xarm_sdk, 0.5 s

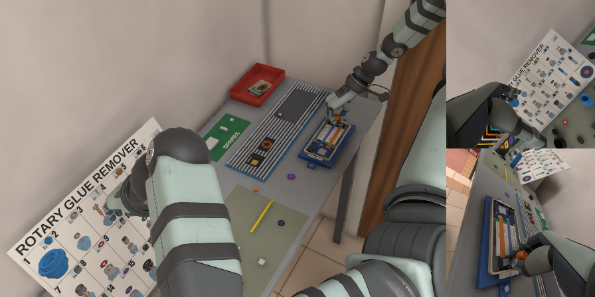R 375 -384 36, 2 -1 -100, 72 70 1, 0, tips 12 32 104, 21 44 105, 5 38 103, -8 36 47. L 464 296 331, 0 0 -100, -100 0 0, 81, tips 13 10 103, 18 -89 104, 3 -89 105, -11 -90 102. Base. Camera 90 513 879, 45 -54 -71, -83 -54 -11
right.set_servo_cartesian([375.4, -384.0, 36.2, 179.5, 1.4, 134.1])
right.set_gripper_position(0)
right.move_thumb(12.2, 31.8, 103.7)
right.move_index(20.9, 43.9, 104.7)
right.move_middle(4.7, 38.3, 102.5)
right.move_ring(-8.4, 36.3, 46.7)
left.set_servo_cartesian([464.3, 295.8, 331.1, -180.0, -0.1, -90.0])
left.set_gripper_position(850)
left.move_thumb(12.6, 10.3, 103.3)
left.move_index(17.7, -89.0, 104.3)
left.move_middle(3.4, -89.5, 105.3)
left.move_ring(-10.6, -90.1, 102.1)
base.move(0.0, 0.0, 0.0)

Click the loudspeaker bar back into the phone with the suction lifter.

right.set_servo_cartesian([372.2, -385.5, 30.0, 180.6, 1.0, 134.0])
right.move_thumb(14.4, 44.7, 99.2)
right.move_index(18.8, 37.6, 102.3)
right.move_middle(4.4, 36.6, 101.3)
right.move_ring(-8.4, 35.6, 47.2)
left.set_servo_cartesian([467.5, 293.6, 330.8, -180.1, 0.0, -90.0])
base.move(0.1, 0.1, 0.0)
